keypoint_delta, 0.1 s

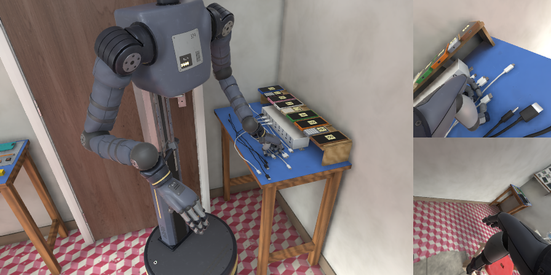R -88 621 547, 0 100 0, 88 0 -48, 96, tips 15 -12 123, 21 106 124, 4 106 125, -13 107 122, -28 104 102. L 281 828 1093, 7 100 2, -98 7 -19, 7, tips 17 -31 107, 18 -63 108, 6 -43 74, -10 -40 66, -21 -39 60. Base. Camera 830, -3 54 84, 100 5 0

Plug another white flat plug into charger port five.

R500500500t500500500i500500500m500500500r500500500l500500500 L496503499501501501501501501t500501500i500501500m500500500r500500500l500500500 B500500500
